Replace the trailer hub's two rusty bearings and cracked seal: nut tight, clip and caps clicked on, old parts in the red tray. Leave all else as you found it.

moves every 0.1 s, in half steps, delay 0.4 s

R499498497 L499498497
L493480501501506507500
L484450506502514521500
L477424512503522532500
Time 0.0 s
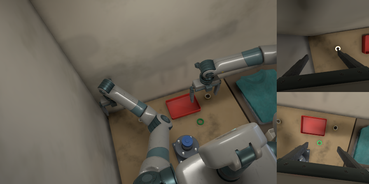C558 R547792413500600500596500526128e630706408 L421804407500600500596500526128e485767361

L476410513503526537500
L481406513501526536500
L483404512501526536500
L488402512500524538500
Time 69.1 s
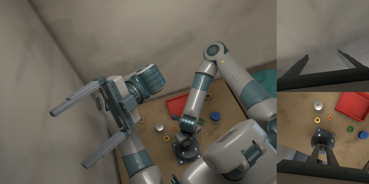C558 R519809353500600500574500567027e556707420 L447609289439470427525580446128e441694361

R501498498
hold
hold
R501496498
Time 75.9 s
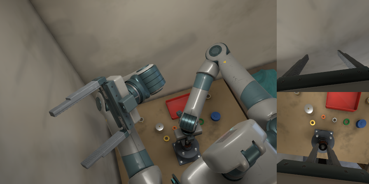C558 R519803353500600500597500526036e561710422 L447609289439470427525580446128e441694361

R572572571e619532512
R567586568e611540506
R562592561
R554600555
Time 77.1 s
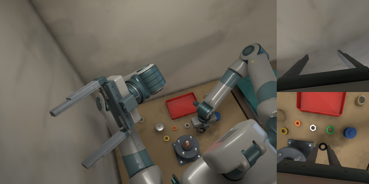C558 R544836379500600499597500526036e605729423 L447609289439470427525580446128e441694360

hold
hold
hold
R500500497500500500518
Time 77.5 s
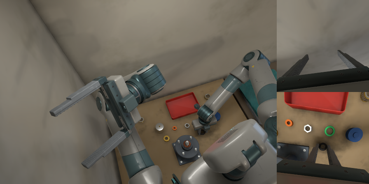C558 R545845380500600500597500526036e605735421 L447609289439470427525580446128e441694361

hold
hold
hold
R502488497
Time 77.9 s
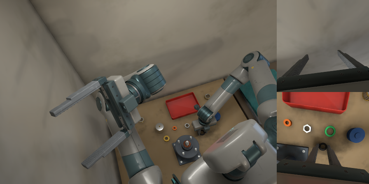C558 R545846380500600500597500526036e605735421 L447609289439470427525580446128e441694361

R501468496
R495434494
R488400489e494436518
R481380478
R474372468
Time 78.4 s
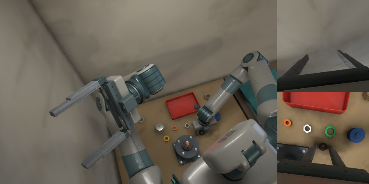C558 R545846380500600500597500526054e605734421 L447609289439470427525580446128e441694360

R461376456
R451384446
R439394434e394446508
R430406423
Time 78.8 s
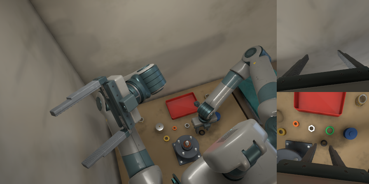C558 R543829378499600500597500526054e604724424 L447609289439470427525580446128e441694360

R424422418
R424444415
R432472424
R449502442
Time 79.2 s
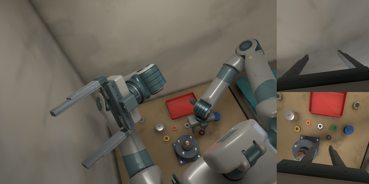C558 R534809369500600500597500526054e588714426 L447609289439470427525580446128e441694361

R469532462
R484558481e478550486
R496568492e497552490
R501560498e505542494
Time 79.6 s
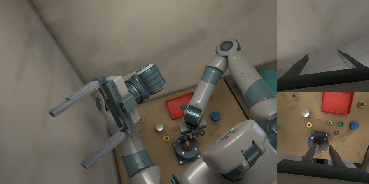C558 R521801356500600500597500526054e566714423 L447609289439470427525580446128e441694361

R501542498
R501520498
hold
hold
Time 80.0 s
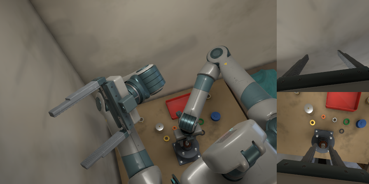C558 R518810353500600500597500526054e563722421 L447609289439470427525580446128e441694361

hold
R501498498500500500460
R501498498500500500460
R501498498500500500460
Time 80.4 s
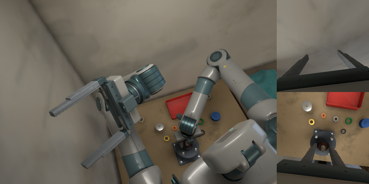C558 R518814353500600500597500526054e563724420 L447609289439470427525580446128e441694360

R501498498500500500490
R501488498500500500490
R501468498500500500490
R500444497
R500426497
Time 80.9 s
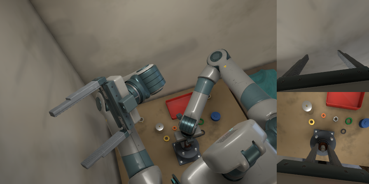C558 R519814353500600500597500526039e564724420 L447609289439470427525580446128e441694361

R500424503
R499436514
R498464539
R496494569e560468517
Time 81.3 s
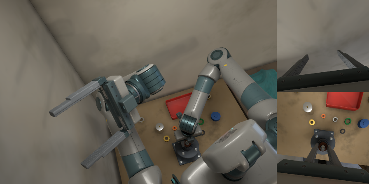C558 R519808353500600500597500526039e563719421 L447609289439470427525580446128e441694361

R496520595
R494536611502498501500
R495546614
R494552615
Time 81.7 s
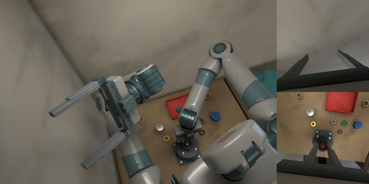C558 R518799357500600500597500526039e568711423 L447609289439470427525580446128e441694360

R493558612
R493562610
R494564608e530522500
R492568607e518522499
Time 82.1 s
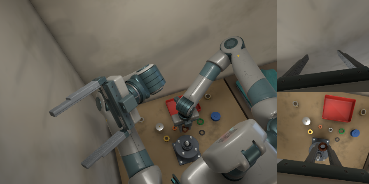C558 R517805376500600499596500527039e581711426 L447609289439470427525580446128e441694361

R494570605
R494576598
R495578586
R495578574
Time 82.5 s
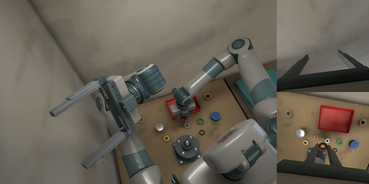C558 R516816395500600499596500527039e587715426 L447609289439470427525580446128e441694361

R496570552
R497560530
R498548513
R499538502
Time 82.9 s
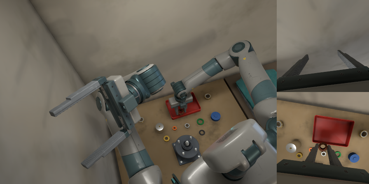C558 R515830412500600499596500527039e588722425 L447609289439470427525580446128e441694361

R498524499
R500512497500498500500
R500502497
hold
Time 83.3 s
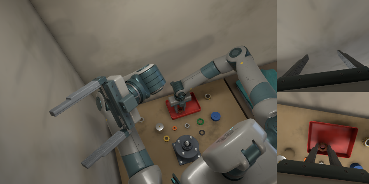C558 R514841418500600500596500527039e586728423 L447609289439470427525580446128e441694361

hold
R500500497500500500532
hold
hold
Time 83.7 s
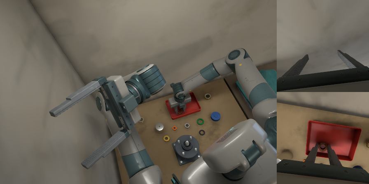C558 R514843418500600500596500527039e586729423 L447609289439470427525580446128e441694361

hold
R500488497
R499470494
R501448478
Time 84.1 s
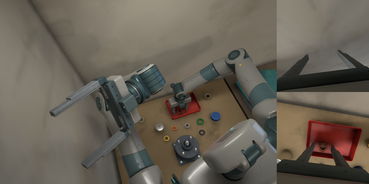C558 R514843418500600500596500528071e586729423 L447609289439470427525580446128e441694361

R503430452
R506420425
R506416405e498454509
R507418390
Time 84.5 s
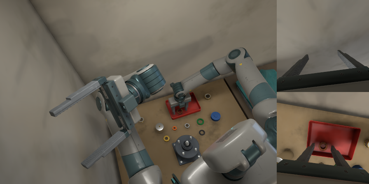C558 R514839417500600500596500528071e587727424 L447609289439470427525580446128e441694361

R508422383
R509424382498502499500
R510428380
R508430379
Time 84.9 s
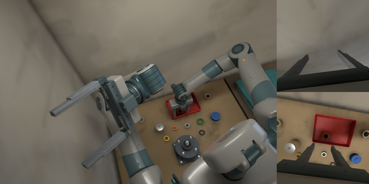C558 R515826403499600501596501527071e588719425 L447609289439470427525580446128e441694360

R508434376e445480496
R508438376
R508444376
R508456386
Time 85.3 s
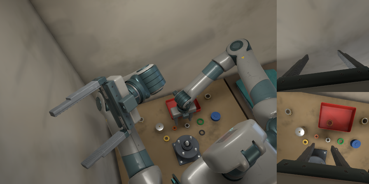C558 R517813383499600500596500526071e583715425 L447609289439470427525580446128e441694360

R508472403
R506502429
R504538458
R503570482500502500500e491556488
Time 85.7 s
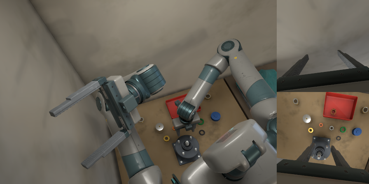C558 R518803362499600500596500527071e571713424 L447609289439470427525580446128e441694360

R502586494
R501582498
R501564498500500500500
R501540498
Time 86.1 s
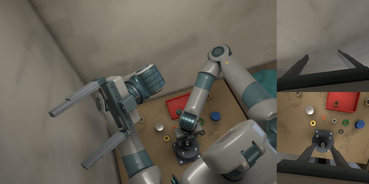C558 R518807353500600500596500526071e563720421 L447609289439470427525580446128e441694361

R501520498
hold
R501500498
hold
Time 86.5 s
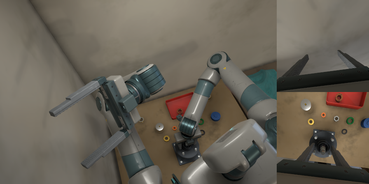C558 R519820353500600500597500526071e564729419 L447609289439470427525580446128e441694361

hold
R501498498500500500460
R501498498500500500460
R501498498500500500460
R500498497500500500490
R500488497500500500490
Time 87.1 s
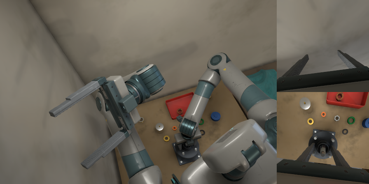C558 R519820353500600500597500526071e565730419 L447609289439470427525580446128e441694361

R500468497500500500490
R500444497
R500418497
R500398497
R501396496e495416514
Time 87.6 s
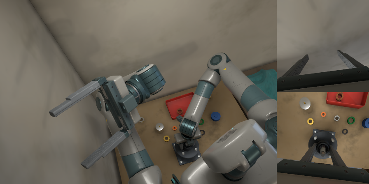C558 R519820353500600500597500526057e564729419 L447609289439470427525580446128e441694360

R500398497
R500406497
R497410498
R492416497
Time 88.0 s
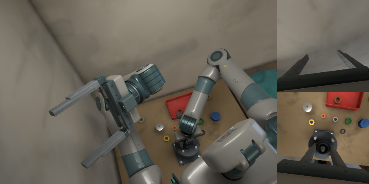C558 R519808353500600500597500526057e563719421 L447609289439470427525580446128e441694361

R473430490
R442448481
R415472474
R400496470e417496468
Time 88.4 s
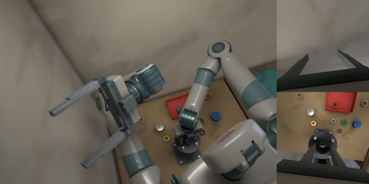C558 R518793353500600500597500526057e562707422 L447609289439470427525580446128e441694360

R401520468
R407538470
R419554474
R428564479
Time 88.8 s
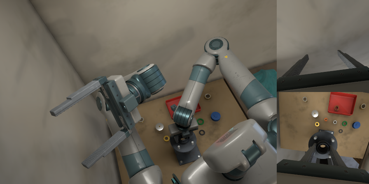C558 R508787350500600500597500526057e551704418 L447609289439470427525580446128e441694361

R439574482
R449582484
R460590487
R470594487
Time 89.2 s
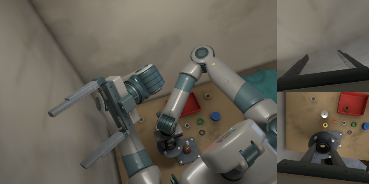C558 R492795345500600500597500526057e539711412 L446609289439470427525580446128e441694361

R479594492
R488592493
R494582495
R500568497
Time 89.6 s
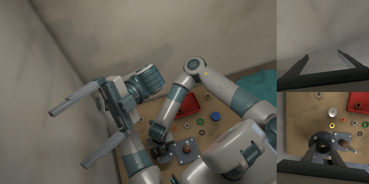C558 R483812343500600500597500526057e533724406 L446609289439470427525580446128e441694361

R501548498
R503534500
R504518498
hold
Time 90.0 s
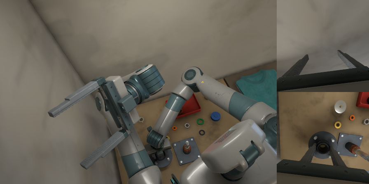C558 R480829342500600500597500526057e532735402 L446609289439470427525580446128e441694361

hold
hold
hold
R503502500500500500515
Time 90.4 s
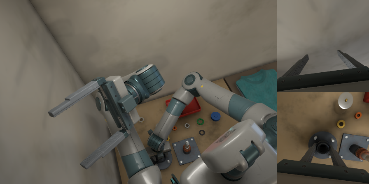C558 R480836342500600500597500526057e532739401 L446609289439470427525580446128e441694361

hold
hold
hold
R503490500
R503470500
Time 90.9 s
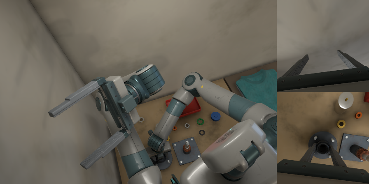C558 R480837342500600500597500526072e533739401 L447609289439470427525580446128e441694361

R506440499
R513410500e500436523
R529392504
R549388512
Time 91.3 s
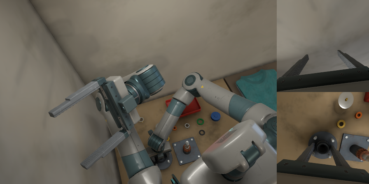C558 R480835342500600500597500526072e533738401 L446609289439470427525580446128e441694361

R571398518
R588408523
R601422526
R610434527
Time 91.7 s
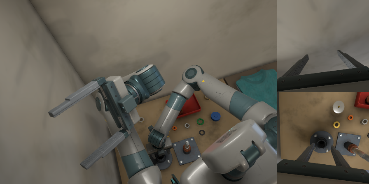C558 R484819343500600500597500526072e534726406 L446609289439470427525580446128e441694361

R611448528
R607464528
R592486521
R570510517e558500519
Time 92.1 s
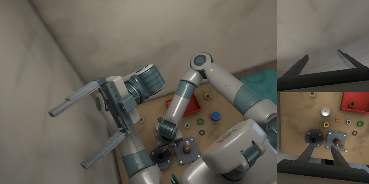C558 R500804347499600500597501526072e546716415 L447609289439470427525580446128e441694360

R544538511
R522566504
R508586499
R502598497
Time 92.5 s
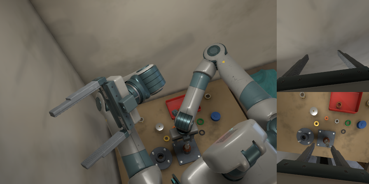C558 R516801352499600500597501526072e560713421 L447609289439470427525580446128e441694360

R501598498
R501592498
R501578498
R501558498e503536490
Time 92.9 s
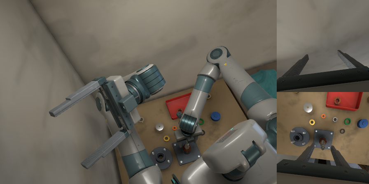C558 R519814353500600500597500526072e563723420 L447609289439470427525580446128e441694360

R501536498
R500516497
hold
hold
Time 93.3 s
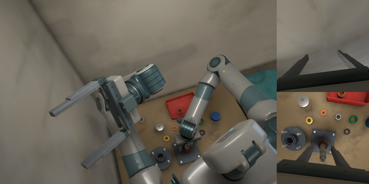C558 R519829353500600500597500526072e564734418 L447609289439470427525580446128e441694361

hold
R501498498500500500460
R501498498500500500460
R501498498500500500460
R501498498500500500460
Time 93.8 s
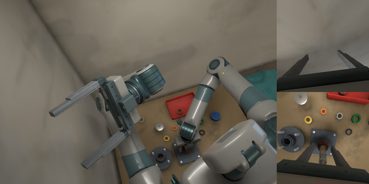C558 R519831353500600500597500526072e564735418 L447609289439470427525580446128e441694361

R501498498500500500490
R501498498500500500490
R501488498502500501490
R500468500
R500440500
R501416498
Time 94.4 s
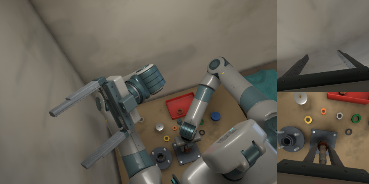C558 R519831353500600500597500526046e564735418 L447609289439470427525580446128e441694361

R501398498
R501392498
R500396497e490414513
R500408500e494424508
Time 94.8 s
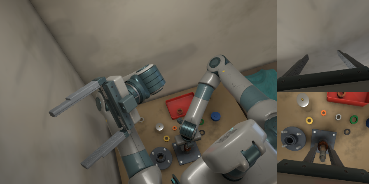C558 R519823353499600500597501526046e564730419 L447609289439470427525580446128e441694360

R502432514e513438510
R506462539e545458516
R512494571498498499500e576472519
R515520596e596482522
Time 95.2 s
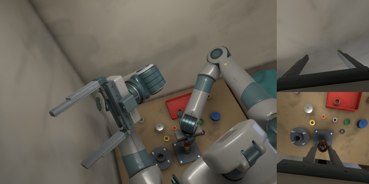C558 R519805353499600500597501526046e562716421 L447609289439470427525580446128e441694360

R518534613500498500500
R517544620
R517548620
R517552618503498500500
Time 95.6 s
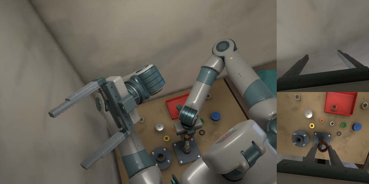C558 R520802363500600499596500527046e573710424 L447609289439470427525580446128e441694361

R516556615
R516558615
R516560612502498501500e541514498
R516562612
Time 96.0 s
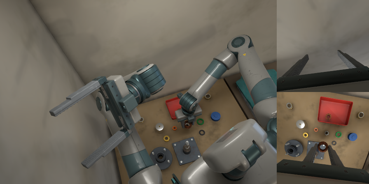C558 R523810384500600499596500527046e589711426 L447609289439470427525580446128e441694361

R516564609
R514568608
R514570598
R514570585502498501500
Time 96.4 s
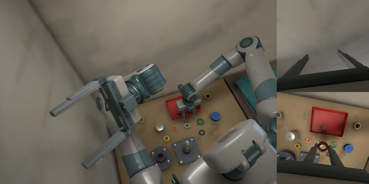C558 R525821404500600499596500529046e597714426 L447609289439470427525580446128e441694361

R509564564
R506556542
R502546521503500500500
R500536507
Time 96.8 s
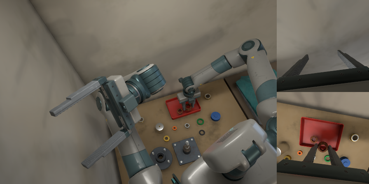C558 R528834422500600499596500529046e599720425 L447609289439470427525580446128e441694361

R500526500
hold
R500502497
hold
